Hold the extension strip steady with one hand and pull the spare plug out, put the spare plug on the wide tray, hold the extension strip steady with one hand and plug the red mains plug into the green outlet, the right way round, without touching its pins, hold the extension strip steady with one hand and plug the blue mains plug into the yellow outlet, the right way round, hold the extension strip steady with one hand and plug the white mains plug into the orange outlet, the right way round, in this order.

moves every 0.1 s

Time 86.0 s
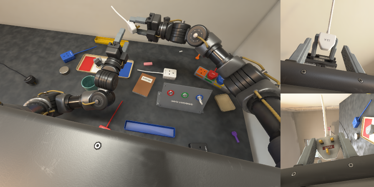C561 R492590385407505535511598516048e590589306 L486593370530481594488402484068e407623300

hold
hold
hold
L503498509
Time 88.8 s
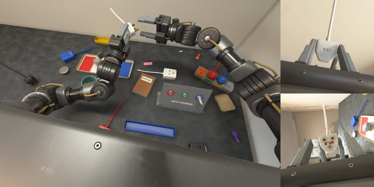C562 R501589381407505535512598516067e601591301 L488591378532482593489402485048e407619305

R531508491503493491500 L504501484499504512500e490493502
R524514495504490487500 L508500487498505516500e490490506
R520516498505489485500 L509501489498506518500e491489507
R519516498506489485500 L509502489498506518500e491489507
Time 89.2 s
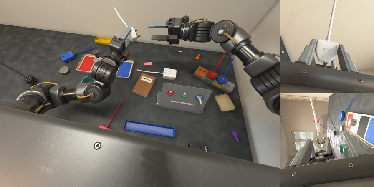C561 R514594378405518526524594524067e608581302 L490592372540491591508401487048e403616307

R520516498506489485500 L509502489498506517500e492488509
R521516498506490484500 L510503490498506517500
R520516498505490484500 L511505491498506517500
R520516498505489485506 L512504492497506518500
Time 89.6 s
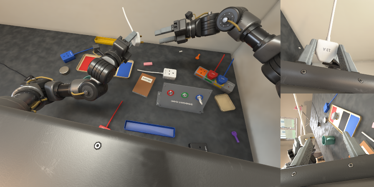C561 R522601377408537514540584537067e608567306 L495593367548505587532406488048e401612311

R520516498505489485500 L512505494497507518500
R521516498506490484500 L513506496498507518500
R522516499506490484500 L514506497498507517500
R521515499505490485500 L516505497498507517500
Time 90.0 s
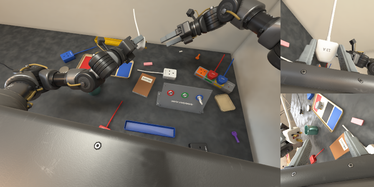C561 R532609376419558503551569552073e603556310 L501596365553523581557419486048e399600320

R519513499505491487500 L515506498497506515500
R515511499504492489500 L512508499497505512500e507412539
R514510499503493490500 L509510500497504512500e520415535
R517511499504492488500 L510510503497504514500e541411533
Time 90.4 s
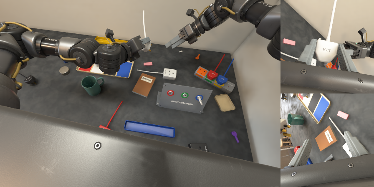C562 R540614376430571498555556562073e597549312 L507598365554535577570431483048e402567335

R521514499505491486500 L510511508497504517500e554418525
R522515499506490485500 L513511512497505519500e552440515
R523515500506490485500 L516511513497505519500
R522515500505490484500 L518511512497505519500
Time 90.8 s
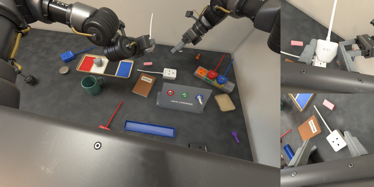C561 R547619376444583496555541572073e591544314 L512601368549548572582447479048e421542343

R522515500505490484500 L519511513498505519500
R522514500506490484500 L521510514498506518500
R524514500506489484500 L522510515498506518500
R524514500506489485500 L522510516498506518500
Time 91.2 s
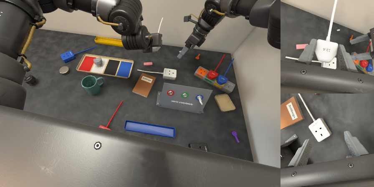C561 R559626376468595496550520584073e587541315 L521606375538564566592473473048e439536344

R523514500506490485500 L522511516498506517500
R523514501506490484500e494501501 L523512517498506517500
R522513501505490485500e494507502 L521512517498506517500
R515509500503493490500e496506501 L515508512498504512500
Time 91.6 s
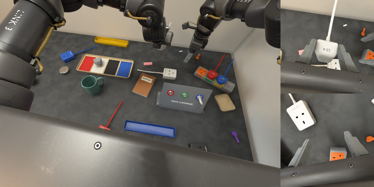C561 R569632376490599501539503592073e585541315 L531612383526575561593497465048e456535342

Re498502500 L506502505
hold
hold
R499499500
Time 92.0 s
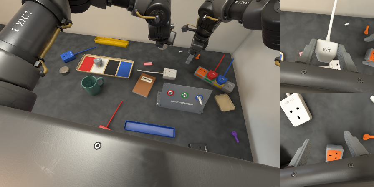C561 R570633376493600502536501593073e585542315 L532612384523576560593500464048e460535342

hold
L501501500
R502500500 L501501500
hold
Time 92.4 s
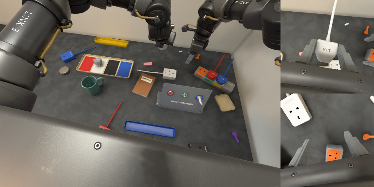C562 R570633376493600502536501593073e585542315 L532613384523576560593500464048e459535342

hold
hold
hold
B500500493
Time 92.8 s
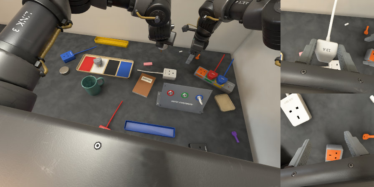C562 R570633376493600502536501593073e585542315 L532613384524576560593500464048e459535342

B500500478
L502499499 B500500460
R503500499 B500500446
R504500499 L504500499 B500500437
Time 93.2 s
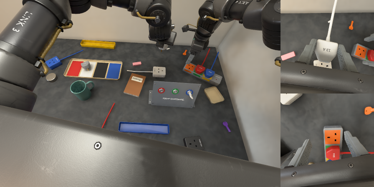C562 R571633376493600502537501593073e583542317 L533613384524576560593500464048e457535341

R503500499 L503500499 B500500437
B500500442
B500500451
R497499500500500499500 L498499500 B500500466
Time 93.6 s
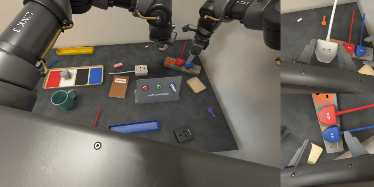C561 R571633376493600502537501593073e584542317 L533613384523576560593500464048e458536341

L498499500 B500500483
R497500501 L497499501
L496500501
hold
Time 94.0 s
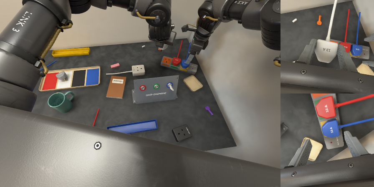C562 R570633376494600502537500593073e585542315 L533613384524576560593500464048e460535342

hold
hold
hold
hold
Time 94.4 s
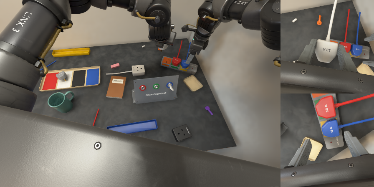C561 R570633376494600502537500593073e584542316 L532613384523576560593500464048e459535342

hold
R504507500 L508512505
R510514500e503515501 L517525510
R513518500500499500500e504518501 L522531512500499500500
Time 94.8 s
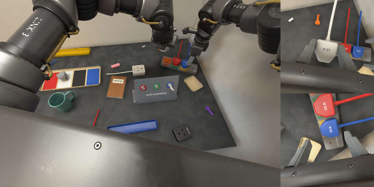C561 R573637377494600502536500593073e585545316 L537620387523577560593500464048e464540342

R513518500 L522531513
R511517500 L521530512
R510515500501499500500 L518528511
R506509500 L511517506
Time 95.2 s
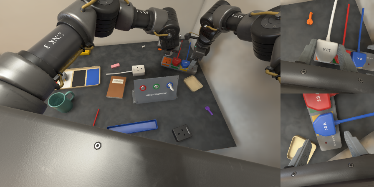C562 R578644377494600503535500594073e586551315 L545632392523577560594500465048e474551339

L505506502
hold
hold
hold
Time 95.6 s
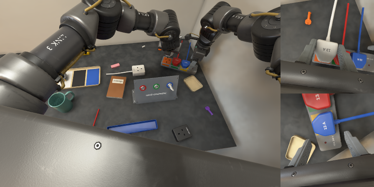C561 R578644377494600503535500594073e587552315 L546633392523576560593500464048e475552338

R500500500
R502508499500500502500 L500503499
R505523498501500504500 L500508499500499500500
R506530498501500504500 L501513499
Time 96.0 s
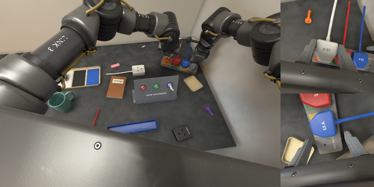C561 R579651376490599503535500594073e588555315 L546635392523577560594500465048e475554338

R504528499 L502514500
R501519500 L500510500
L498504500
R499501499501500500500
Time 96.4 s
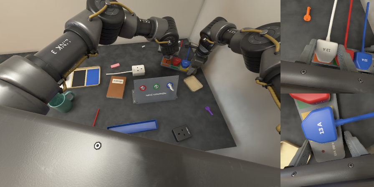C562 R579657376489599504535500594073e587562314 L546639392523576560594500465048e476557337

hold
R501499500500500500474 L501500499
hold
hold
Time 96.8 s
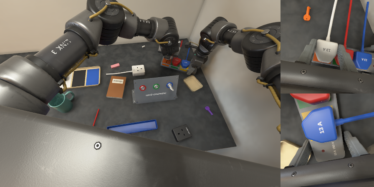C561 R579657376489599504535500594073e587562314 L546639392522576560594500465048e476557337

hold
hold
L500499500
R500502499
R500507499
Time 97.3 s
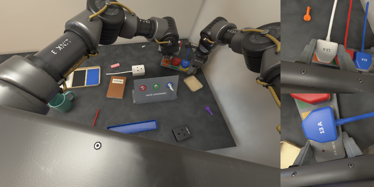C561 R579657376489599504535500594061e587562314 L546639392522576560594500465048e476557337

R500509499499500500500
hold
hold
hold
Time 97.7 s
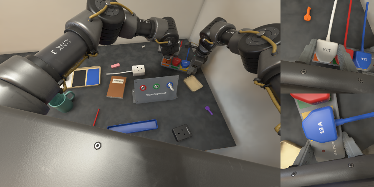C561 R580657377489599504535500594061e586563315 L546638392523576561594500465048e476557338

hold
hold
L501502503
hold
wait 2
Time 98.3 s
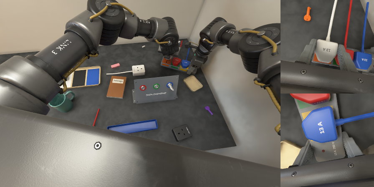C561 R580657377489599504535500594061e586563315 L546639393523576561594500465048e477557338

L501503500
L501506500
L500507500
L500506501
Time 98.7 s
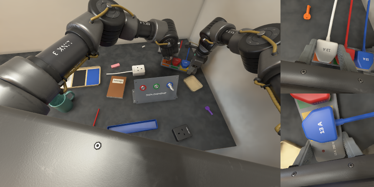C561 R580657377489599504535500594061e586563315 L546640392523576561594500465048e477558338

L501505501
L501506501
hold
hold
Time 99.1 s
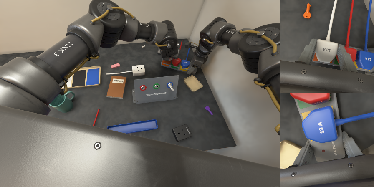C561 R580657377489599504535500594061e586563315 L546642392522576561594500465048e477559338

hold
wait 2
L501507501499500500500
L501512501
L501511501
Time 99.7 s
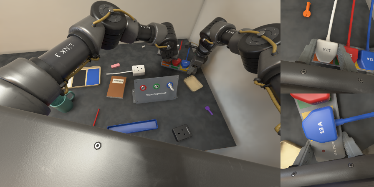C561 R580657377489599504535500594061e586563315 L546644392522577560594500465048e477561337

hold
L501504501
L501502501500500500510
L501501501500500500509
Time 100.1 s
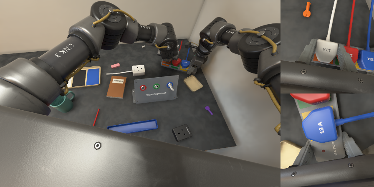C561 R580657377489599504535500594061e586563315 L546644392522576561594500465048e477561337

hold
hold
L501500501
L500494498
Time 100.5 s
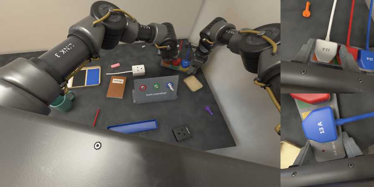C561 R580657377489599504535500594061e586563315 L546643392522576561594500465057e477561337

L498488496
L498490497
L499496500
hold
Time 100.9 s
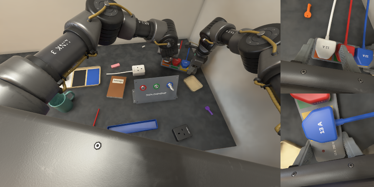C561 R580657377489599504535500594061e586563315 L545639390522576561594500465057e476557338

hold
L501501502499500500460
L501501501499500500460
L501501501500500500460
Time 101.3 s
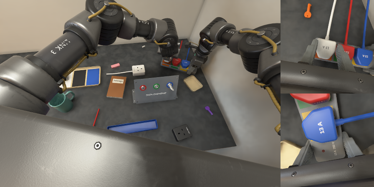C561 R580657377489599504535500594061e586563315 L545639390522577560594500465034e475557338

hold
hold
hold
L500503502
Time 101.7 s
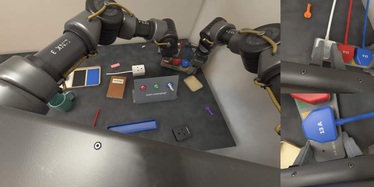C561 R580657377489599504535500594061e586563315 L545639390523576560594500465016e475557338

L500506502
L500509501
L501510501
L501509501
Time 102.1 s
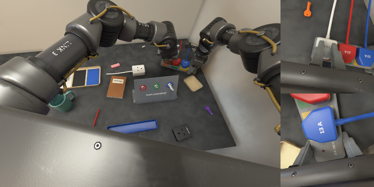C561 R580657377489599504535500594061e586563315 L545641390523576561594500465016e476559338

L500509501499501501500
L500511501498501501500
L500513501
L499514500498500501500
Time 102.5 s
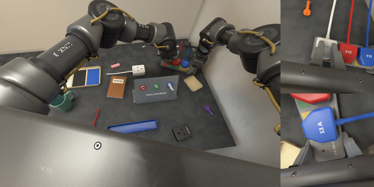C561 R580657377489599504535500594061e586563316 L546643391523576560594500465016e476560338

L499514501
L500516501497500501500
R500509499 L500518502
L500519502
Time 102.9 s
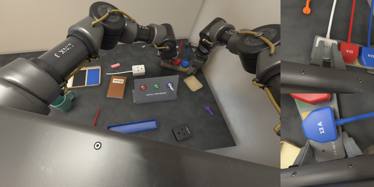C561 R580657377489599504535500594061e586563316 L546644391523577560594500465016e477561338

L499518501
L499521501497500502500
hold
hold
